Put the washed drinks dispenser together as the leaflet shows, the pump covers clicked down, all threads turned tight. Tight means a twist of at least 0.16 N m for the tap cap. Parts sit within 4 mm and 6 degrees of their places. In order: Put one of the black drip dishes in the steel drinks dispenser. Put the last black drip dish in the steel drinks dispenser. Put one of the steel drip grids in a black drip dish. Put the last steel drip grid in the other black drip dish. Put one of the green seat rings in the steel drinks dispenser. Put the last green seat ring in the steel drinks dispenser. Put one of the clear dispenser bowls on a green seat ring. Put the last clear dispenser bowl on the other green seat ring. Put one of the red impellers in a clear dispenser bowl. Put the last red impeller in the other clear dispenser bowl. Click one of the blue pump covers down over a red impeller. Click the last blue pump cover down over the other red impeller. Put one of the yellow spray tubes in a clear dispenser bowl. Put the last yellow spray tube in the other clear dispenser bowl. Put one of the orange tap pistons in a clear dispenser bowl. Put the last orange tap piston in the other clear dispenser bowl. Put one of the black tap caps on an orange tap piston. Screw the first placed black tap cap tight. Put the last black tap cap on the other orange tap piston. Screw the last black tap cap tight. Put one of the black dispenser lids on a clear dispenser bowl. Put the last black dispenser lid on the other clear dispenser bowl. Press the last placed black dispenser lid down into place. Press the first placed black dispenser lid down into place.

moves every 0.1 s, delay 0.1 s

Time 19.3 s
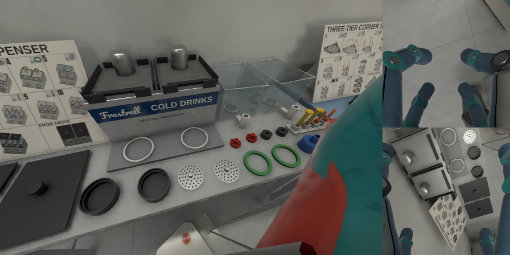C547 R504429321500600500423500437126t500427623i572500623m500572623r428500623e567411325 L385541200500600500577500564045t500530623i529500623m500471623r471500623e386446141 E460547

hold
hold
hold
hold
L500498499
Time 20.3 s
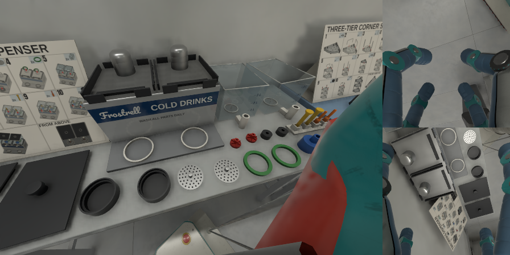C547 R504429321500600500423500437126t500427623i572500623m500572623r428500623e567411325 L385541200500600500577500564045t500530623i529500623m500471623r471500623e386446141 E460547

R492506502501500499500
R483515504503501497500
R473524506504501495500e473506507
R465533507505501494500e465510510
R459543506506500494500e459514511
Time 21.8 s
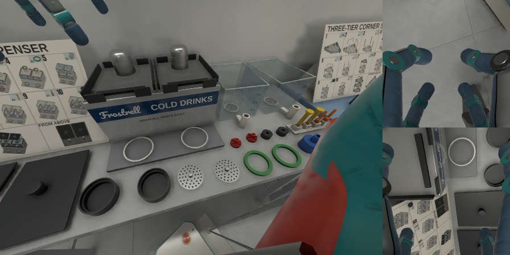C547 R451513303510598519440521423126t500427623i572500623m500572623r428500623e510452330 L385540200500600500577500564045t500530623i529500623m500471623r471500623e387446140 E460547

R487546445493492506500e481545484
R491535451494493505500e485537484 Le499500500
R494526459495494505500e489528486
R497518470496496503500e494523490
R499508482497498502500e497513494
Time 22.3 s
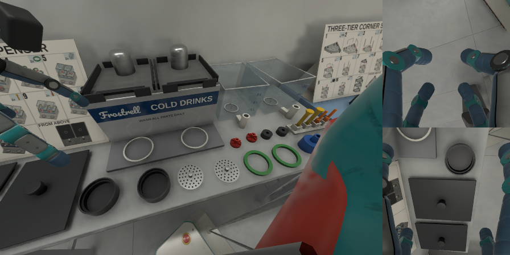C547 R444534277499600509449507414126t500427623i572500623m500572623r428500623e499474321 L385540200500600500577500564045t500530623i529500623m500471623r471500623e387446140 E460547

hold
hold
R500499500
hold
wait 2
R501498499
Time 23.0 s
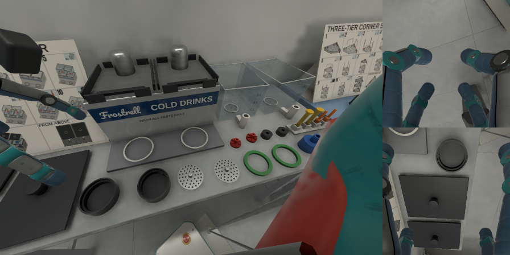C547 R444536274498600507450505413126t500427623i572500623m500572623r428500623e498478320 L385540200500600500577500564045t500530623i529500623m500471623r471500623e387446140 E460547

R501497499
hold
hold
hold
R499497508t500507500i493500500m500493500r507500500
R498496516t500512500i488500500m500488500r512500500
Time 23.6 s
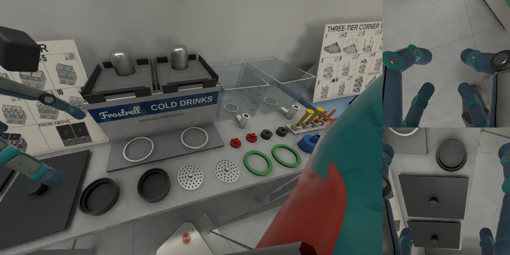C547 R444536274498600507450505413126t500427623i572500623m500572623r428500623e498477320 L385540200500600500577500564045t500530623i529500623m500471623r471500623e387446140 E460547

R496501524t500511500i489500500m500489500r511500500
R495510527t500509499i490500499m500490499r510500499
R495524522t500506500i497500500m500497500r503500500
R497535513t500505500i496500500m500496500r504500500
R500542499t500498501i492500501m500492501r508500501
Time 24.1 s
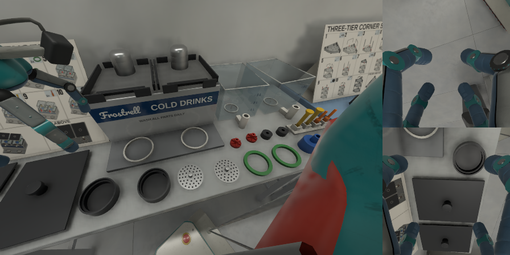C547 R442540286498600507450505414101t500443623i557500623m500557623r443500623e502480323 L385540200500600500577500564045t500530623i529500623m500471623r471500623e387446140 E460547

R503544488t500512501i472500498m500472498r528500498
R504543481t500501500i500500499m500500499r500500499
R505540479t500515498i485500498m500485498r515500498
R505538479t500496499i513500500m500513500r487500500
R505535481
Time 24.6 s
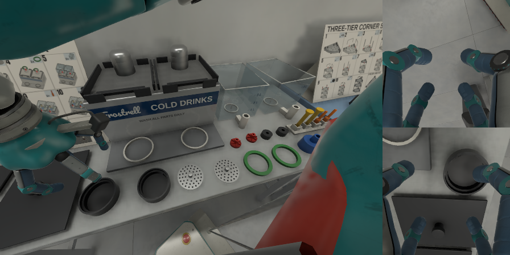C547 R443564280499600507450505414080t500451624i544500623m500544623r456500623e501493317 L385540200500600500577500564045t500530623i529500623m500471623r471500623e387446140 E460547

R503527487t500492500e498514488
R502519493e499508492
R501509498
hold
hold
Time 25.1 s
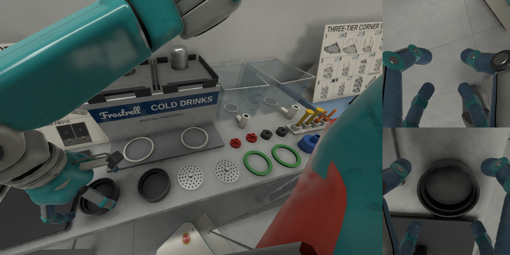C547 R444578274498600507450505414095t500446623i554500623m500554623r446500623e500501312 L385541200500600500577500564045t500530623i529500623m500471623r471500623e387446140 E460547

hold
R498505500
R495512500
R497515499
R499513499
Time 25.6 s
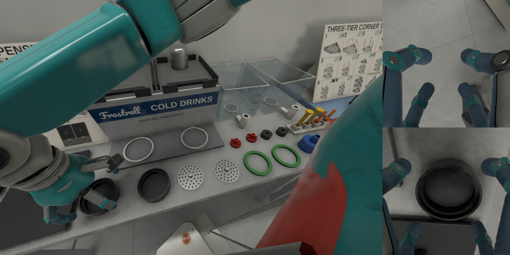C547 R443580275498600507450505414095t500446623i554500623m500554623r446500623e500502310 L385541200500600500577500564045t500530623i529500623m500471623r471500623e387446140 E460547

R500508499
hold
R501499500
Rt500505500i496500500m500497500r503500500
Rt500513500i489500500m500489500r511500500
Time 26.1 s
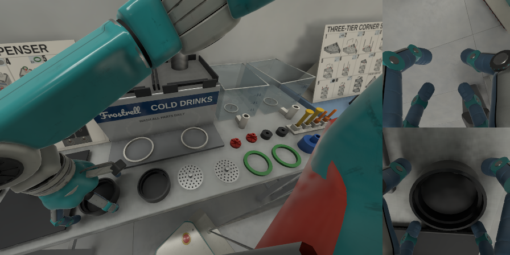C547 R443584274498600507450505414095t500446623i554500623m500554623r446500623e500504308 L385541200500600500577500564045t500530623i529500623m500471623r471500623e387446140 E460547

Ri489500500m500489500r511500500
Ri490500500m500490500r510500500
Rt500495500i495500500m500500499r505500500
Rm500495500r504500500
Rt500503499i486500498m500485498r514500498
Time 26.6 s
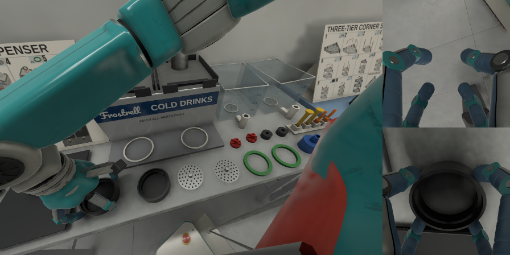C547 R443584274498600507450505414077t500455624i545500623m500546623r455500623e500504308 L385541200500600500577500564045t500530623i529500623m500471623r471500623e387446140 E460547

Rt500513498i476500495m500476495r523500495
Rt500514498i474500494m500475494r525500494
hold
hold
hold
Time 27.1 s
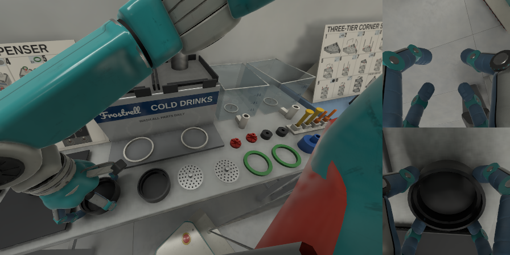C547 R443584274498600507450505414074t500456623i544500623m500543623r457500623e500504308 L385541200500600500577500564045t500530623i529500623m500471623r471500623e387446140 E460547

R502490502
R504479505
R509470514
R515466523
R519472533
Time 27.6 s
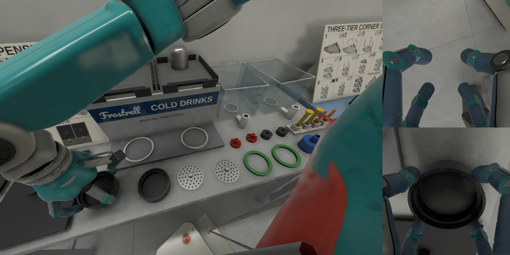C547 R445577277498600507450505414074t500456623i544500623m500543623r457500623e502500314 L385541200500600500577500564045t500530623i529500623m500471623r471500623e387446140 E460547

R521482540
R520496545
R519506545
R516512538
R512513530e517500511
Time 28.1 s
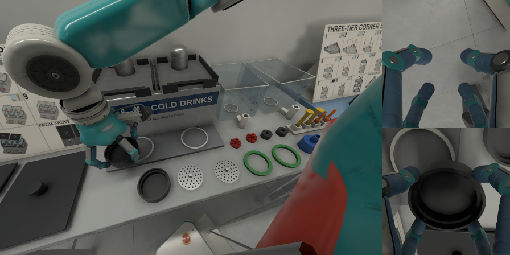C547 R456572301498600507450505414074t500456623i544500623m500543623r457500623e518495331 L385541200500600500577500564045t500530623i529500623m500471623r471500623e387446140 E460547

R507514518
R503513507
R501508501
hold
hold
